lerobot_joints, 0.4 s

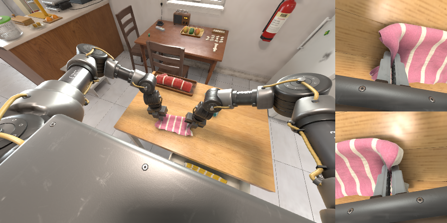R joints 85 1 -123 93 -47 -7 -6, 450 10 868, 0 19 -98, 11 -98 -19, 5. L joints 79 36 -113 110 -54 -15 -15, 430 199 869, 1 -19 -98, 11 -98 19, 4. Torso joints 838. Base. Camera 114 26 1520, 50 20 -84, 37 -93 0
{"right_j1.pos": 85.2, "right_j2.pos": 1.1, "right_j3.pos": -122.6, "right_j4.pos": 92.8, "right_j5.pos": -46.5, "right_j6.pos": -6.6, "right_j7.pos": -6.0, "right_grip.pos": 5, "left_j1.pos": 79.0, "left_j2.pos": 35.8, "left_j3.pos": -113.4, "left_j4.pos": 110.3, "left_j5.pos": -53.8, "left_j6.pos": -15.1, "left_j7.pos": -14.7, "left_grip.pos": 4, "t1.pos": 838.3, "forward.pos": 0.0, "left.pos": 0.0, "turn_left.pos": 0.0}

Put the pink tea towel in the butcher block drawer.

{"right_j1.pos": 86.9, "right_j2.pos": 3.4, "right_j3.pos": -120.6, "right_j4.pos": 95.9, "right_j5.pos": -46.4, "right_j6.pos": -6.2, "right_j7.pos": -4.7, "right_grip.pos": 0, "left_j1.pos": 80.8, "left_j2.pos": 38.4, "left_j3.pos": -112.0, "left_j4.pos": 112.2, "left_j5.pos": -53.7, "left_j6.pos": -12.4, "left_j7.pos": -16.3, "left_grip.pos": 3, "t1.pos": 838.4, "forward.pos": 0.1, "left.pos": 0.0, "turn_left.pos": 0.0}
